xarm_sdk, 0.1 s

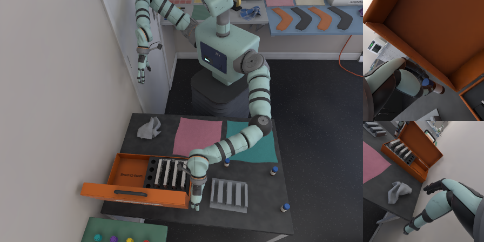R 430 -177 274, 0 0 -100, 86 50 0, 81, tips 13 -10 103, 18 89 104, 3 90 105. L 658 436 116, 4 3 -100, -71 -71 -5, 15, tips 13 -27 104, 18 -54 105, 3 -54 105. Base. Camera 805 623 1010, -34 -49 -80, -75 66 -8
right.set_servo_cartesian([430.1, -176.8, 273.9, -180.0, 0.0, 120.2])
right.set_gripper_position(850)
right.move_thumb(12.6, -10.4, 103.3)
right.move_index(17.8, 89.0, 104.3)
right.move_middle(3.4, 89.6, 105.3)
left.set_servo_cartesian([657.9, 435.8, 115.7, -177.0, -0.2, -45.0])
left.set_gripper_position(157)
left.move_thumb(13.0, -26.5, 104.2)
left.move_index(18.0, -54.1, 105.0)
left.move_middle(3.4, -53.9, 105.3)
base.move(0.0, 0.0, 0.0)

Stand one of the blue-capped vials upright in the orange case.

right.set_servo_cartesian([430.0, -176.9, 273.9, -180.0, -0.1, 120.2])
right.move_thumb(12.6, -10.3, 103.3)
left.set_servo_cartesian([638.0, 418.7, 135.0, -177.3, -0.1, -45.0])
left.set_gripper_position(0)
left.move_thumb(14.6, -41.6, 99.2)
left.move_index(17.3, -44.3, 102.0)
left.move_middle(3.7, -48.5, 103.4)
